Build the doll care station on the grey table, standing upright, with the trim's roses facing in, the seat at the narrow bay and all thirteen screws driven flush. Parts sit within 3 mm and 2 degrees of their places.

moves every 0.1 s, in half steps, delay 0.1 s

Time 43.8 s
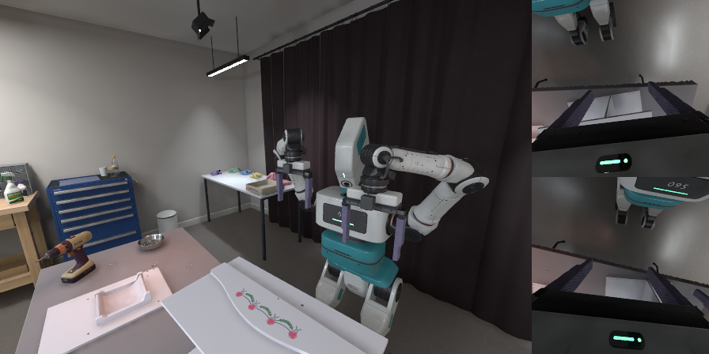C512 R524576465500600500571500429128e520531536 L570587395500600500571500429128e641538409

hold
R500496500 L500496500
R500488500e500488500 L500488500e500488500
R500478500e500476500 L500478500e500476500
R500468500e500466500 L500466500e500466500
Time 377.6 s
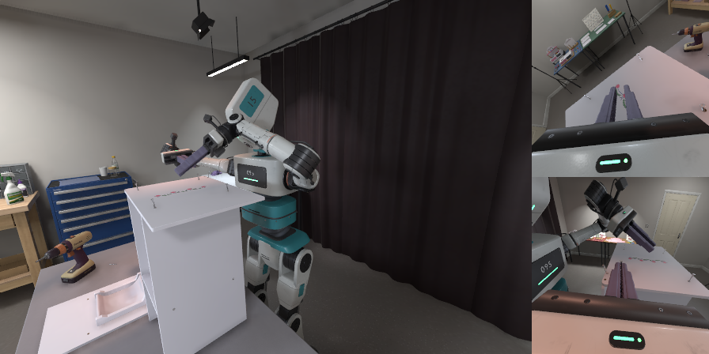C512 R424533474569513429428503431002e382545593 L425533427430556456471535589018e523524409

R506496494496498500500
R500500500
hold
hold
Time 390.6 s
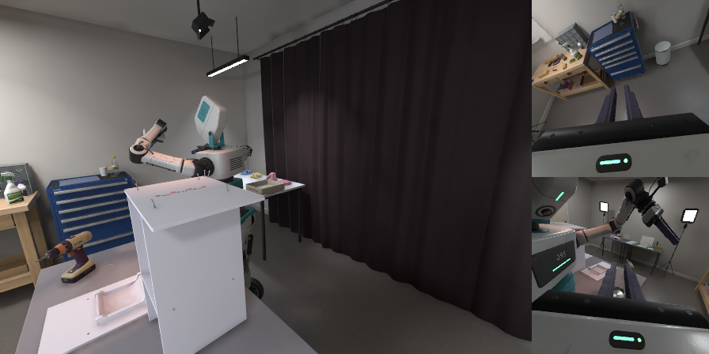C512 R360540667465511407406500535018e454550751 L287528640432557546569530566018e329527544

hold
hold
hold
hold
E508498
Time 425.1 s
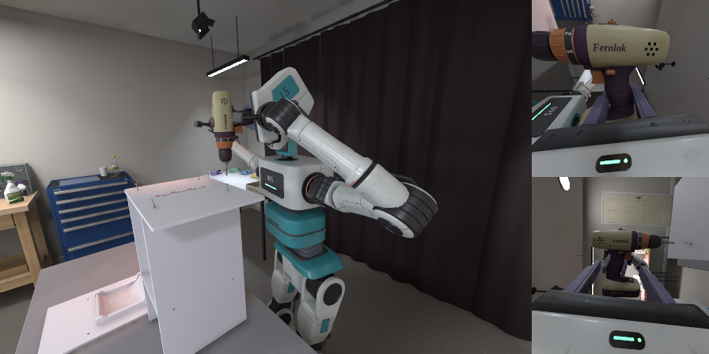C512 R471494445543500410509599504090e443517576 L484489438464493593488401488047e564540351

R528512447501500503500 L504510500504500502500
R526510448 L503500499
R524506452500502500500
R523504453
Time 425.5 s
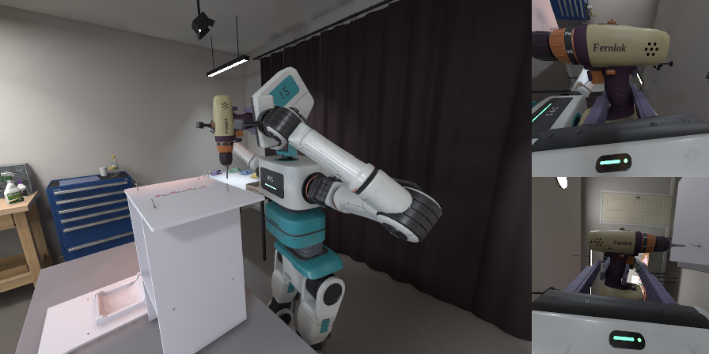C512 R476496433543501410508600505090e439512566 L484492438464491593489402486047e565541352

R523502453
R522502455
R522500460
R519500465
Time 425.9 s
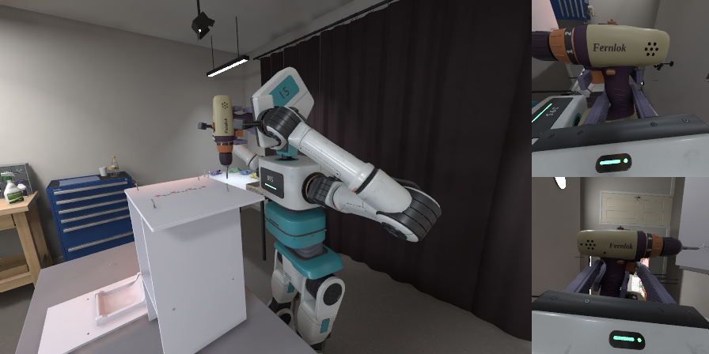C512 R481497423542501409509600505090e438508556 L484492438464491593489402486047e565541352

R511500478
R504500493
hold
hold
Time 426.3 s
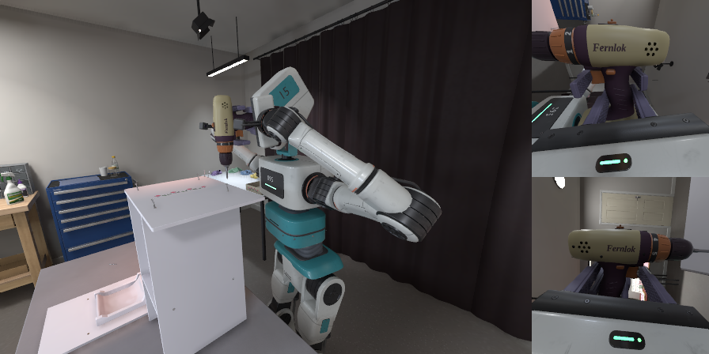C512 R483497418542500409509600504090e437507553 L484492438464491593489402486047e565541351

hold
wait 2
R501506494 L501502494
R500510487 L501506485
R500512487 L500508487
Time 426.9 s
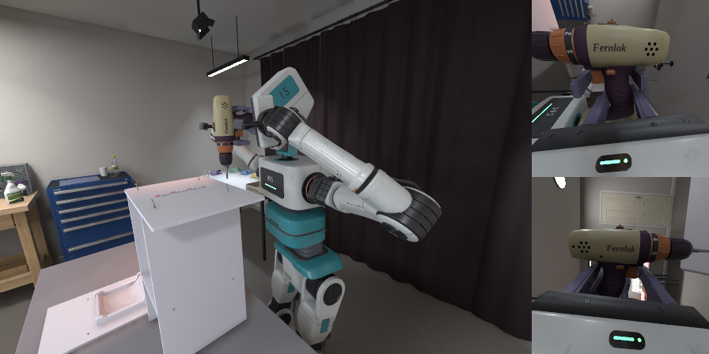C512 R483497418542500409509600504090e437507552 L484492438464491593489402486047e565542352

R501510494 L498508495
R502512501 L501506503
R501510503 L501504503
R501506503 L501502503
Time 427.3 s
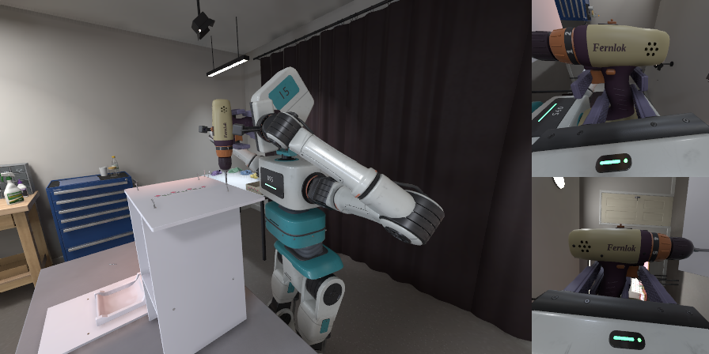C512 R483501416542500409509600504090e435509550 L484495436464491593489402486047e567543352

R501502503 L501498503
R499500506 L501498507
R500498509 L500496509
R502498510 L501496512
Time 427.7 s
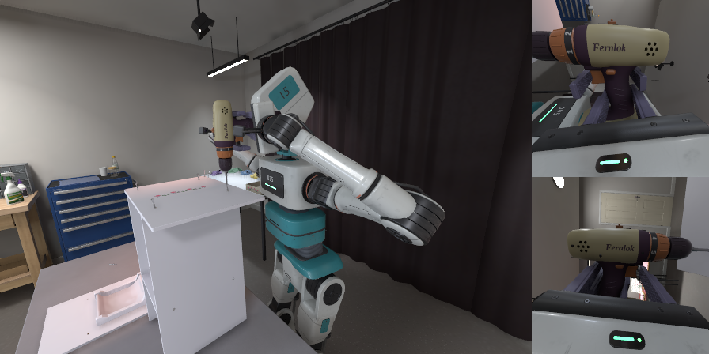C512 R483501417542500409509600504090e435509550 L484495436463491593489401486047e567543352

R502500510 L502496510503502499500
R502502505501500498500 L503496508
R501502503 L502496505504502497500
R502500501501500498500
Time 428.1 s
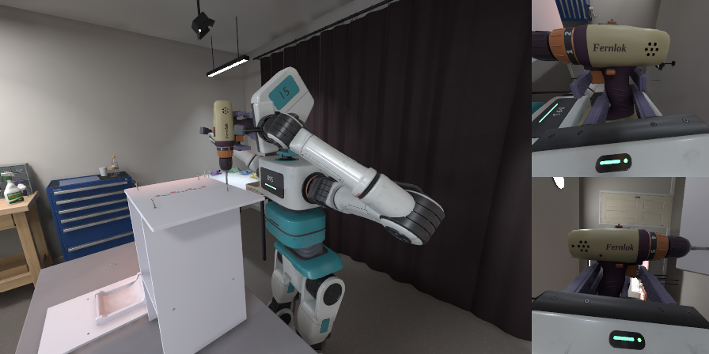C512 R483501418542500409509599505090e436509552 L484496437463492593490401487047e567543352

R499500502 L501498503
hold
hold
hold
R502500501500500500460
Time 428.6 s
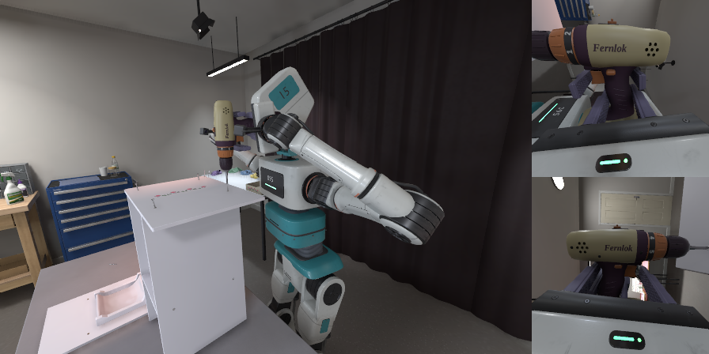C512 R483501418542500409510599505090e435509552 L484496438464492593490401487047e567543352

R502500501500500500460
R500498500500500500460
R500498500
hold
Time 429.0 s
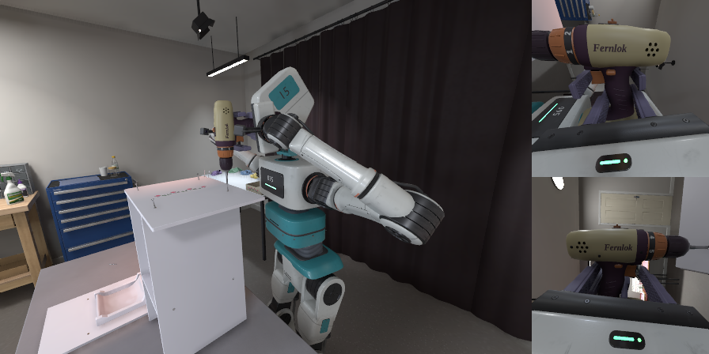C512 R483501418542500409510599505090e436509552 L484496437464492593490401487047e567543352

R500508500503500499460 L499496502504500495500
R498516499504500497490 L500496500
R495516493502500496460
R497512496503498495490
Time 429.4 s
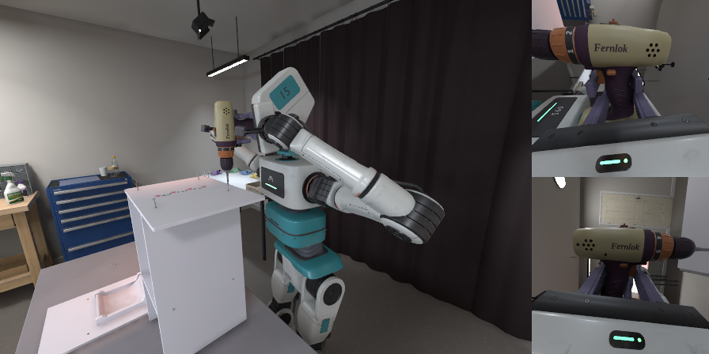C512 R484500419541500409507600504061e436508553 L484496438463491593489402486047e567543352

R496512498503500495490
R497512496502500496490 L503496499
R499514497502500496500 L503498499
R499514497 L504498500
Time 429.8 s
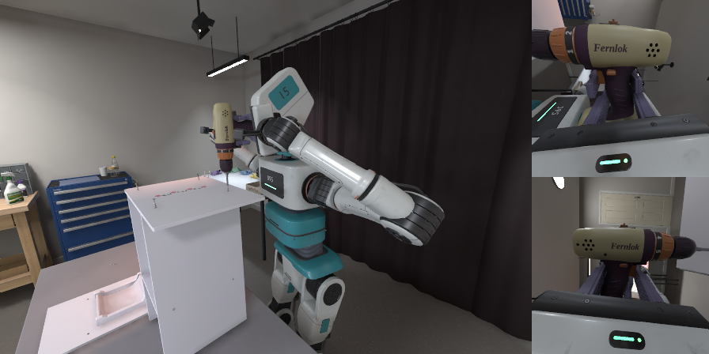C512 R483501419542501409509599505061e436509552 L484497438464490593487402485047e567544352

R499514497 L503498499
R499514497 L503498499
R499514497 L504498500
R499514497 L504498500
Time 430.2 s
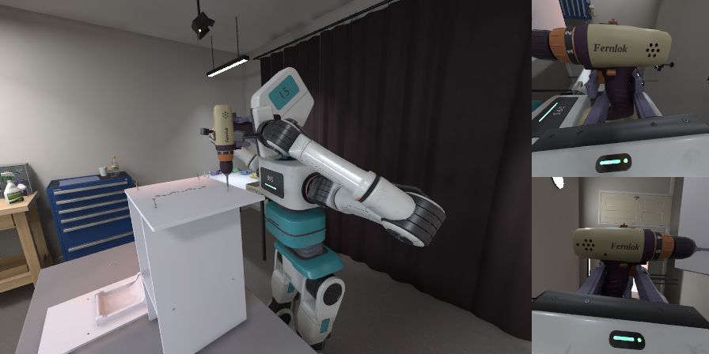C512 R483502419542501409509599505061e435509552 L484498438464490593487402485047e568544352

R499512497 L503498499
R499512497500500496530
hold
hold
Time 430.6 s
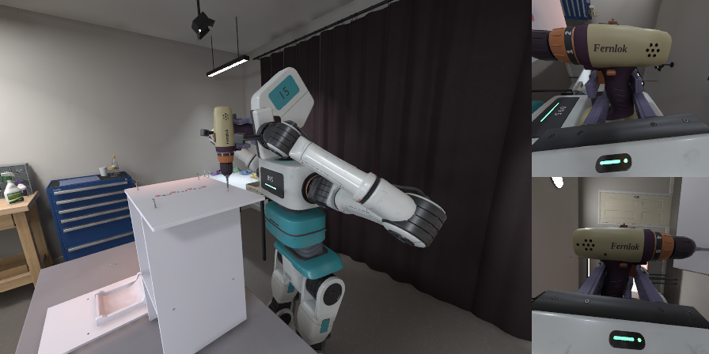C512 R483503419542501409509599505061e435510552 L484499438464491593488402485047e568545352

R499504497
hold
L502494501
hold
